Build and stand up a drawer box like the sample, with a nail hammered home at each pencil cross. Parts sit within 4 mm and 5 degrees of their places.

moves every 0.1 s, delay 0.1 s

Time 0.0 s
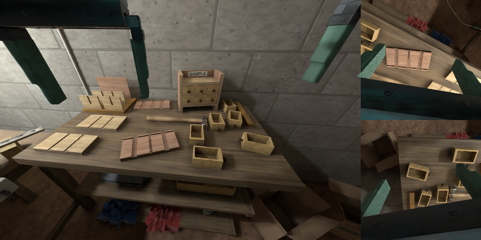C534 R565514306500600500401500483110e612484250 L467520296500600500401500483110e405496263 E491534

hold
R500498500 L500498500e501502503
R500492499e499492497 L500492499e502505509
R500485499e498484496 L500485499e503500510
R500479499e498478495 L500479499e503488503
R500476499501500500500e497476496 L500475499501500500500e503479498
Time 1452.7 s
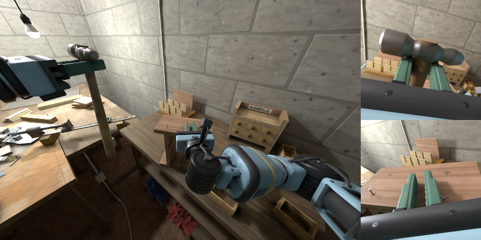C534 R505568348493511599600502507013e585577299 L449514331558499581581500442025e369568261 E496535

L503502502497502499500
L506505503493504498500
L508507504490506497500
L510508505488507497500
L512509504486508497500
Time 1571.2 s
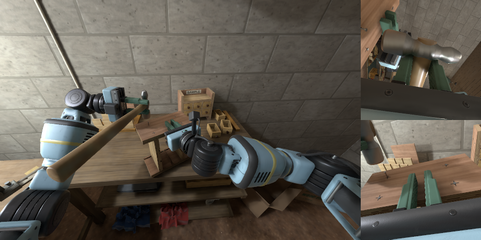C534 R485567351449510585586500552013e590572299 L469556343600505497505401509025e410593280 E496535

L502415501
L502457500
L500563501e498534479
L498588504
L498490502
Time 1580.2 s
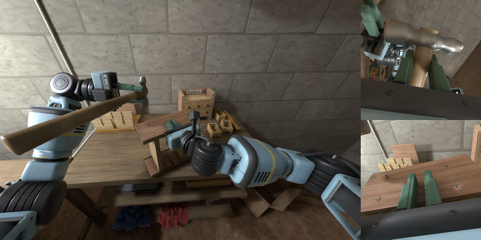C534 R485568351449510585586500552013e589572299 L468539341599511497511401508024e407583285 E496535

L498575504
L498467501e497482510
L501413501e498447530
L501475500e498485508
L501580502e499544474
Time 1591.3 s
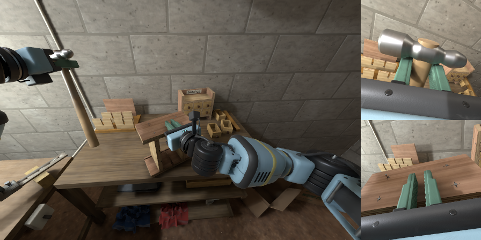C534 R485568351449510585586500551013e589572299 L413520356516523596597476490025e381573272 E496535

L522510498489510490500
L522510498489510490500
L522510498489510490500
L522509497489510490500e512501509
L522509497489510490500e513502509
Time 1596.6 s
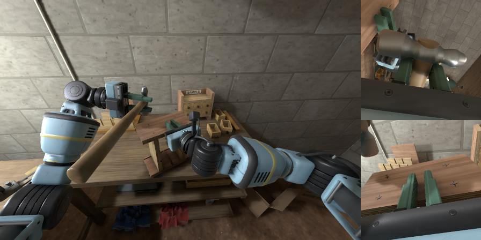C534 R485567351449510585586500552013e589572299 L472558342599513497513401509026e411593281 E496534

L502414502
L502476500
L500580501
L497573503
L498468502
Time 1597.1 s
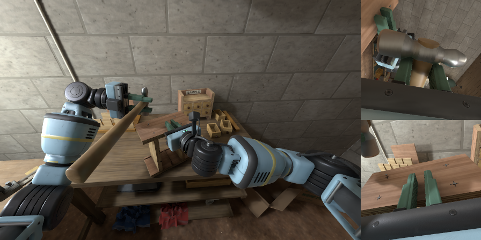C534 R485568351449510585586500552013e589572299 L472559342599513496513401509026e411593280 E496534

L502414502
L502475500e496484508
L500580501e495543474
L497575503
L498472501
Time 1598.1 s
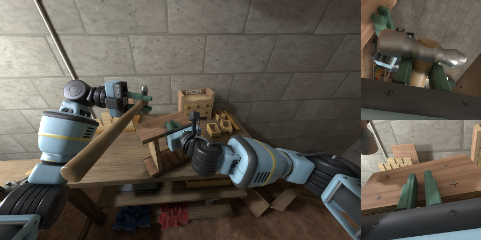C534 R485568351449510585586500552013e589572299 L472558342599513496514401510026e409592280 E496534

L502414502
L502456500
L500560501e497533481
L497592503
L498502502
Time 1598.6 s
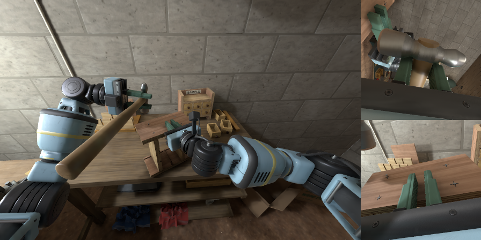C534 R485568351449510585586500552013e589572299 L472557342599515497515402510025e408592280 E496534

L501419502
L502441501
L500542501
L498598503e498555469
L498523502e498512492
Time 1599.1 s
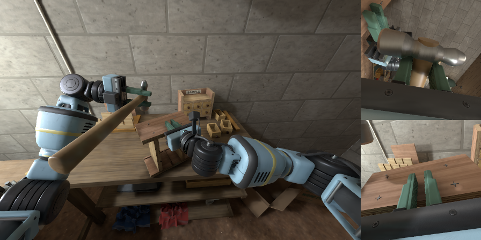C534 R485568351449510585586500552013e589572299 L472555343599515497515402510025e409592280 E496534

L501430501e499456524
L502428502
L501521500
L498597502
L498544503
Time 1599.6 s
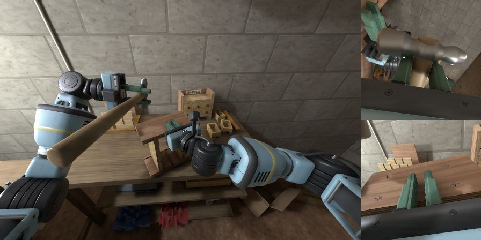C534 R485568351449510585586500552013e589572299 L472553342599515497515402510025e409592281 E496534

L500441502e498464520
L502418502
L501497500
L499590502
L498562503
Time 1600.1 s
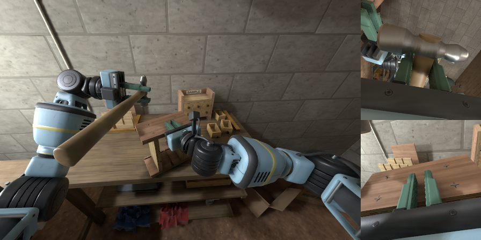C534 R485568351449510585586500552013e589572299 L473550343599515496515402510024e409591282 E496534

L499454501
L502416502
L501485500
L500583502
L498576503
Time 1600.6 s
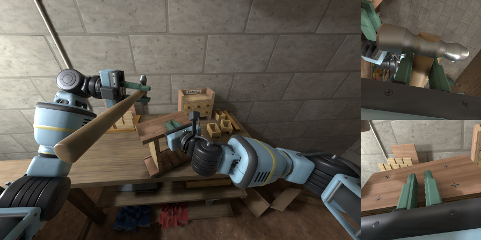C534 R485568351449510585586500552013e589573299 L472549343599515497515402509024e409591282 E496534

L499491501
L502466502
L501473502
L499493501
hold
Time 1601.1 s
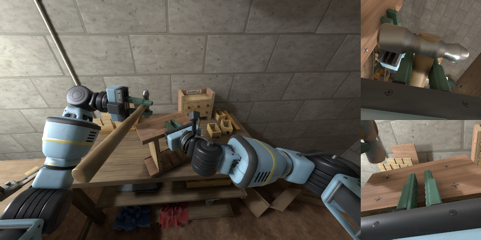C534 R485568351449510585586500552013e589572299 L473550342599514496515402510024e410588283 E496535

hold
hold
L499498498500500494500
L497496496500500489500
L497498497500500491500
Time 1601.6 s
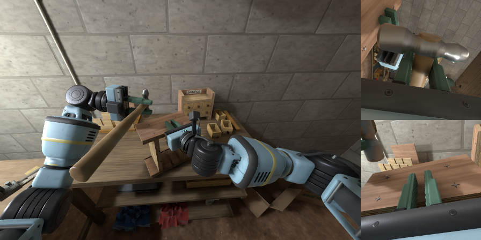C534 R485568351449510585586500552013e589572299 L472549341600509497509401510024e411591282 E496535

hold
hold
hold
hold
L500466501
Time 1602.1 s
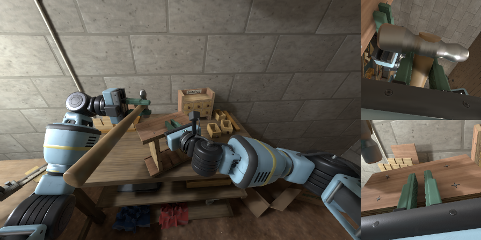C534 R485568351449510585586500552013e589572299 L472549341600503497504400509024e411592281 E496535

L501446501e496467518
L501506501e493500497
L500592504e497548469
L498573503
L499469501
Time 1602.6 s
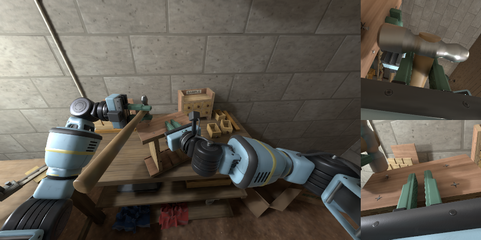C534 R485567351449510585586500552013e590572299 L472558341600502497502400507026e411597278 E496535

L501413501
L502476500
L500579502e500540473
L498574503
L498467501
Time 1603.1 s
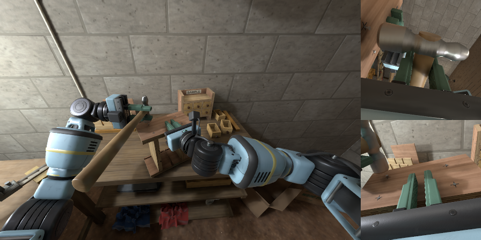C534 R485568351449510585586500552013e590572299 L472558341600502497502400508025e411597278 E496535

L502413502
R502515501 L502476500
L500579502e500541473
L498573503e499538475
L498468501e498483511
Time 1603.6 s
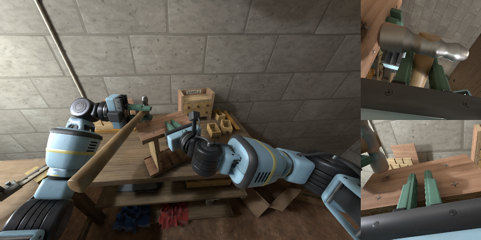C534 R485567351449510585586500552013e590572299 L472558341600502497502400508026e411597278 E496535

L501413502e498450531
L502476500e499486508
L501580501e501541473
L498574503
L498468502
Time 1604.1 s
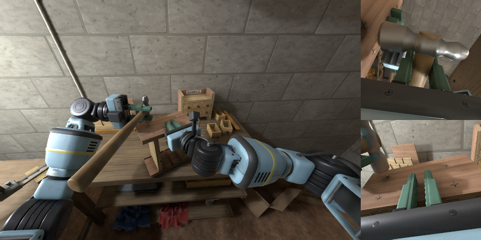C534 R485568351449510585586500552013e590572299 L472558341600502497502400508026e411597278 E496535

L501413502
L502475500
L500581501e499541473
L498573503
L498469502
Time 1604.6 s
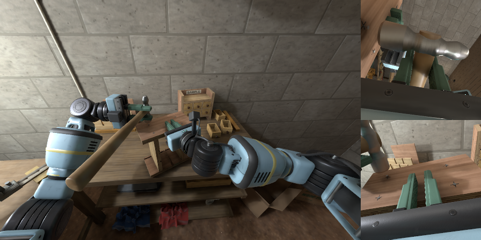C534 R485568351449510585586500552013e590572299 L472558341600502497502400508026e411597277 E496535

L502413502
L502475500
L500580501e500541473
L498575503e499539475
L499467502e498483511
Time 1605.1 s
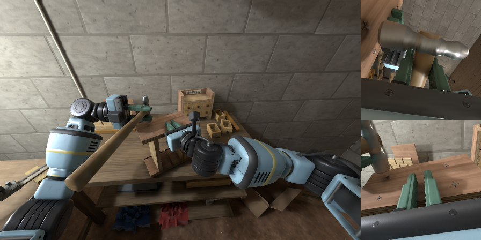C534 R485567351449510585586500552013e590572299 L472558341600502497502400508025e411597277 E496535

L502413502
L501475500
L500581501
L498574503
L499467502e497482511
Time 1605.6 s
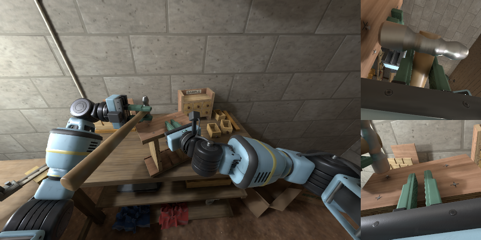C534 R485567351449510585586500552013e590572299 L472558340600502496502400508025e411597278 E496535

L501413502
L501476500
L500580501
L498574503
L499468502e497482511
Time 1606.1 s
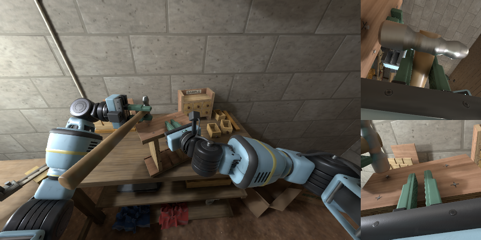C534 R485567351449510585586500552013e590572299 L472558340600502496502400508025e411597277 E496535

L501413502
L501476500
L501582501
L499573503
L499468502e497482511
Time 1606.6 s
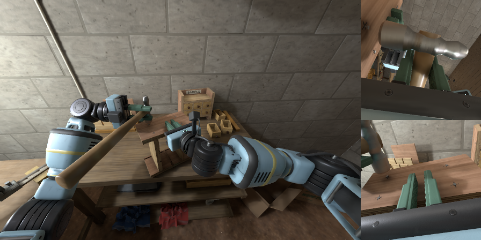C534 R485567351449510585586500552013e590572299 L472559340600502497502400508026e411597277 E496535

L501413502
L501477500
L500579501
L498573503
L499468502e497483510
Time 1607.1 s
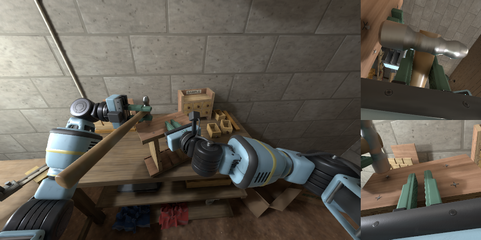C534 R485568351449510585586500552013e590572299 L472558340600502496502400508025e411597277 E496535

L501414502e499451531
L501476500
L500580501
L498578503
L499493501
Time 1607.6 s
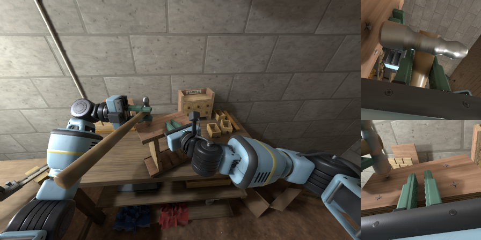C534 R485567351449510585586500552013e590572299 L472559340600501497502400507026e412598277 E496535

L502463503
L501472502
hold
hold
L499494501
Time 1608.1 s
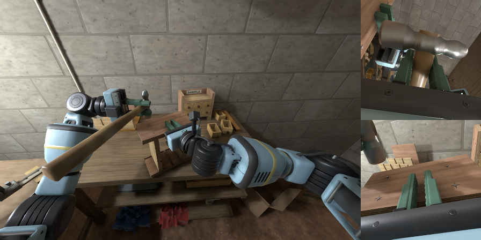C534 R485568351449510585586500552013e590572299 L472549341600503497504401509024e412593281 E496535

L497467500503500503500
L495452499506500506500e489462518
L496511500505500505500e487497497
L498592503e495546470
L499574503
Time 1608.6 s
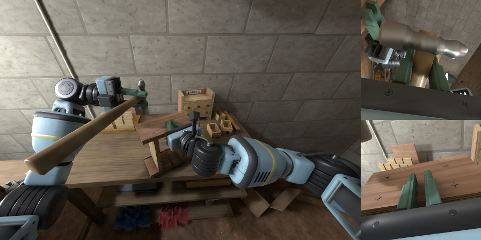C534 R485568351449510585586500552013e589572299 L470556341599510497510401503024e408593279 E496534

L500464501
L502416501
L502486500
L500588502e499544471
L498557503
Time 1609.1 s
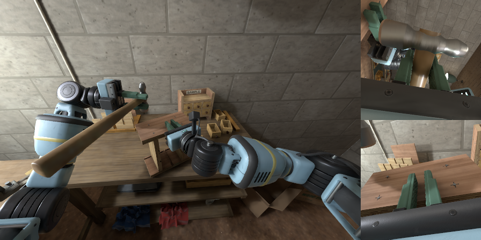C534 R485568351449510585586500552013e589572299 L470558340599510497510401503024e408594279 E496534

L498445501
L502422502
L502510500
L499593503
L497537503e498520488
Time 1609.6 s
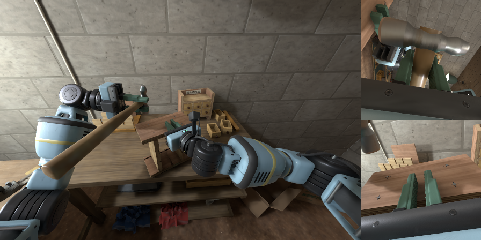C534 R485568351449510585586500552013e589572299 L470559340600509497509400503025e409595278 E496534

L499426501e499458526
L502433501e498460524
L502533500e498516489
L499595503e500551469
L498513502e500508496
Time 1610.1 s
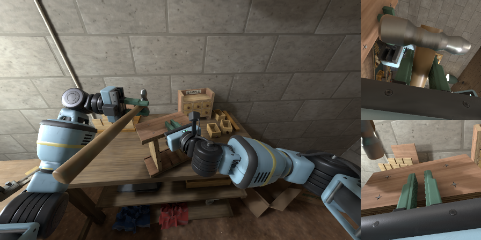C534 R485567351449510585586500552013e590572299 L470559340600508497508400503025e408596278 E496535

L500418501e503453530
L502448501e499469519
L502555501e497528481
L498587504
L497491502
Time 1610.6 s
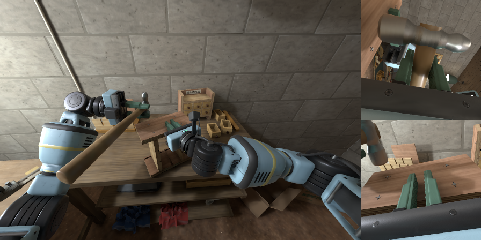C534 R485567351449510585586500552013e590572299 L470559340600507497507400502024e409596277 E496535

L501415501
L502465500
L501576502
L498575504
L498466501e496480511
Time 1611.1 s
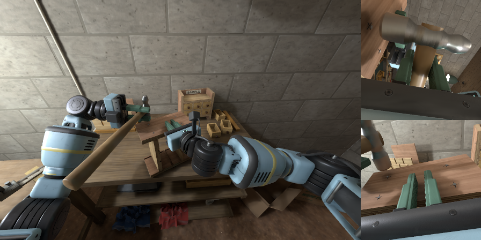C534 R485567351449510585586500552013e590572299 L470559340600507497507400502024e410596278 E496535

L501417501e497450530
L501487500e498491504
L501588502e500546470
L498557503
L499445501
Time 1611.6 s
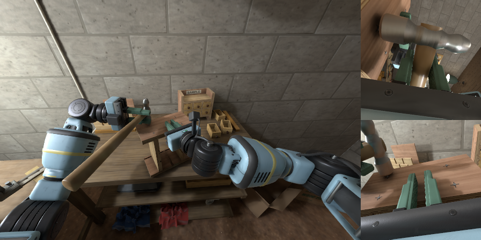C534 R485568351449510585586500552013e590572299 L470560340600508497508400502025e409596278 E496535

L502422501
L502508500
L499594503
L497537503e499520488
L499426501e499459526
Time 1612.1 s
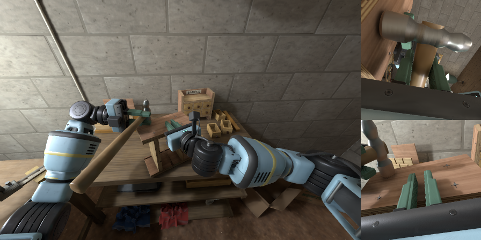C534 R485568351449510585586500552013e590572299 L470559340600508497508400503024e409595278 E496534

L502432501e502462525
L502530500
L499596503
L498521502
L500421501
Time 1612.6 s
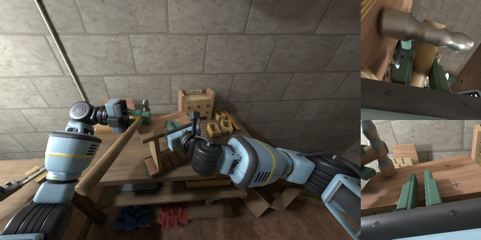C534 R485567351449510585586500552013e590572299 L470558340600508497508400503024e411596279 E496534

L502440501
L501545501
L499592503e499549469
L498505502
L500417502
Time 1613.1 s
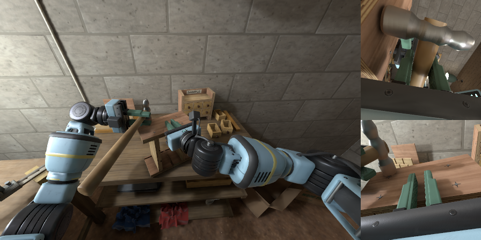C534 R485567351449510585586500552013e590572299 L470556340600508497508400504024e410594279 E496535

L502450501
L501554501
L498593503
L498521501
L501468501
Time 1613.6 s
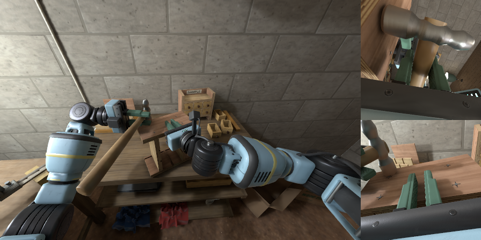C534 R485568351449510585586500552013e590572299 L470559340600508497508400502024e411596278 E496535

L502467502
hold
hold
hold
L499464495501500500500e495482509
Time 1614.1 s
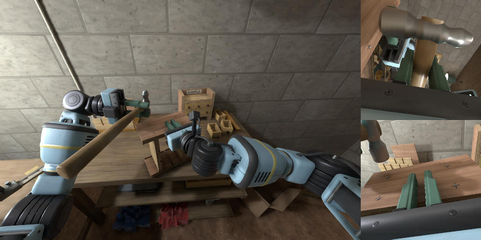C534 R485568351449510585586500552013e589572299 L470551340600509497510401504024e410592281 E496535

L498444489502500500500e490472513
L498505491503500500500e489505492
L498592500e496550465
L498573504
L499465502
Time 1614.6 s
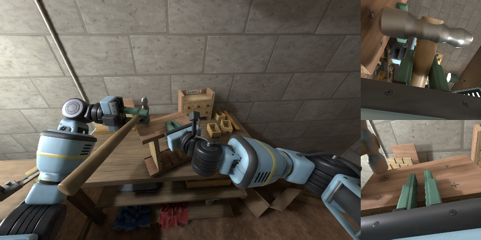C534 R485568351449510585586500552013e590572299 L470560337600507497507400500024e408598275 E496535

L502414501e505452535
L502486499e499491505
L500588502e497545468
L497556503
L499446501
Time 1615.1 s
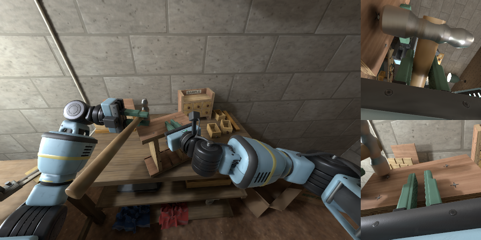C534 R485567351449510585586500552013e590572299 L470560337600507497507400500025e408598275 E496535

L502419501e503455532
L502510500e499503497
L499594503e497546466
L497538503
L499426501e505461529
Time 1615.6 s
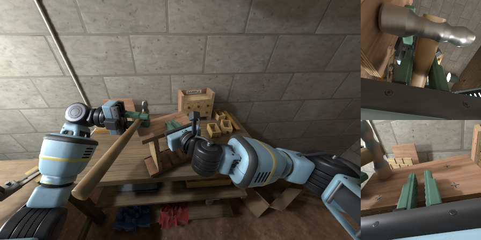C534 R485568351449510585586500552013e590572299 L470559337600507497507400500024e408598276 E496534

L503431500
L502531500
L498595503
L497539503
L501469501
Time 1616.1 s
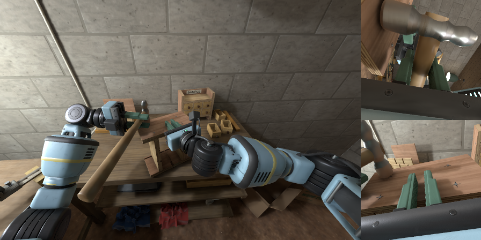C534 R485568351449510585586500552013e590572299 L470560337600508497508400500024e410599275 E496535

L502461501
L500485500
hold
L499500502
R501513502495501498500 L500498501
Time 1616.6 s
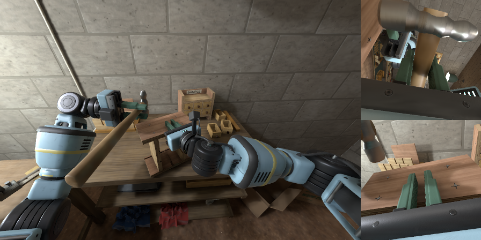C534 R485568351449510585586500552013e590572299 L470551337600509497509400502023e409594279 E496535

R500507501492500498500 L500490498500503498500
R499501500490500499500 L499481494501506496500
R498497498488498504500 L498475492501508495500
R496493493488497508500 L498473490501508495500
R497489490488496510500 L499477491501507496500
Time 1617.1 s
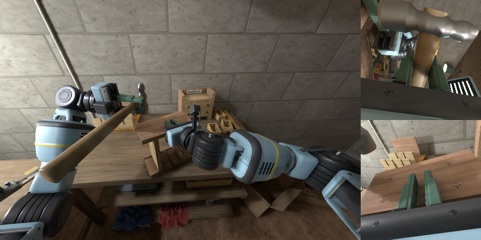C534 R484566349446521581584513553013e590569299 L469541333599503486503400500023e411589282 E496535

R496489489487495511500 L499483493501505497500
R496490490487495512500 L499491496500503498500
R496490490487496512500
R496490489487496511500
R496489489487495511500
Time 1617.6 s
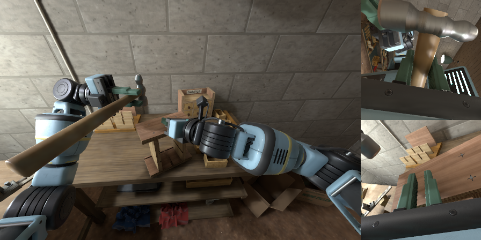C534 R482560342433527569572545553013e592568299 L469536331598500481500400500023e412587284 E496535

R496489490488495512500
R497489490487496512500
R497489489487496511500
R496488489488495511500
R496489489488495512500
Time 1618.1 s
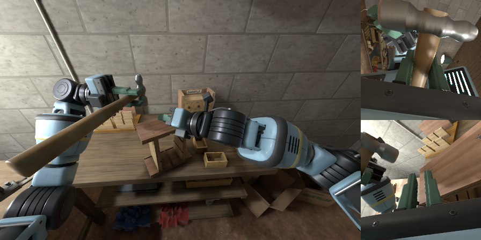C534 R480554337423526558557568545013e594568298 L469536331598500481500400500023e412587284 E496535

R496488490487496512500
R496488489487496511500
R496488489488495511500 L500499500
R497488489488495512500
R497488490487495512500
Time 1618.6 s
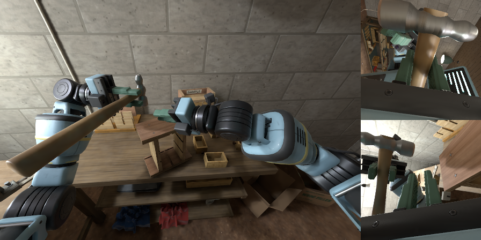C534 R478547332413521545537588530013e595570297 L469536331598500481500400500023e412587284 E496535

R497488490487496511500
R497488489488496511500
R496487489488495512500
R497487490488495512500
R497488490488496511500
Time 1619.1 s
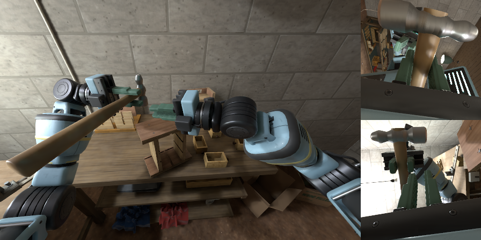C534 R476541326406510533515598510013e594573296 L469536331598500481500400500023e412587284 E496535

R495488491489496510500
R488491495491496508500
R481494500494498506500
R479498503497499503500
R483500504
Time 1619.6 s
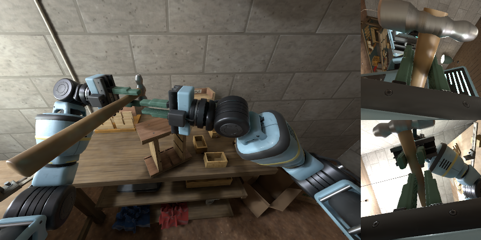C534 R469536324404503527502600496013e586577298 L469536331598500481500400500023e412587284 E496535

R491500502
hold
hold
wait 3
L500499499
L500499498
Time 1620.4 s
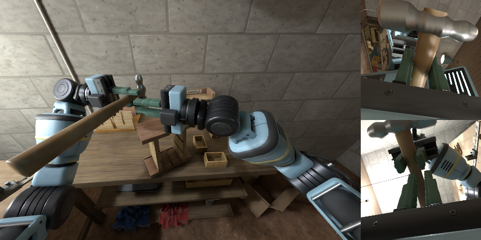C534 R467537325404502527502600496013e584577299 L469536331598500481500400500023e412587284 E496535

hold
hold
R500500500500500500533
hold
hold
